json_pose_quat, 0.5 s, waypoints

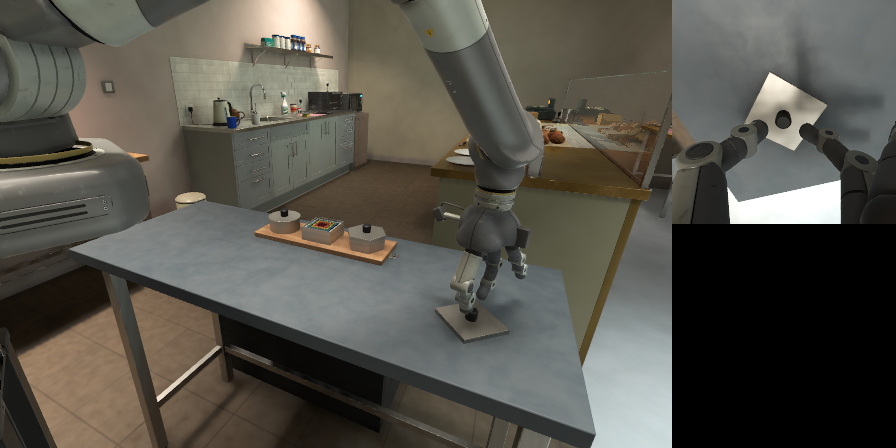R 621 -299 911, -1 0 -100, 100 5 -1, 37, tips 0 -31 176, 30 125 157, 0 29 178, -30 124 157. Base. Camera 77 -549 1271, 59 71 -38, 77 -64 0
{"arm": {"position": [0.621, -0.299, 0.911], "rotation": [0.003, -0.690, -0.724, 0.003], "gripper": 0.037, "thumb": [0.000, -0.031, 0.176], "index": [0.030, 0.125, 0.157], "middle": [0.000, 0.029, 0.178], "ring": [-0.030, 0.124, 0.157]}, "base": [0.000, 0.000, 0.000]}

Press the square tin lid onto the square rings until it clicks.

{"arm": {"position": [0.621, -0.298, 0.904], "rotation": [-0.001, -0.690, -0.724, 0.002], "gripper": 0.030, "thumb": [0.000, -0.027, 0.176], "index": [0.030, 0.124, 0.157], "middle": [0.000, 0.025, 0.178]}}
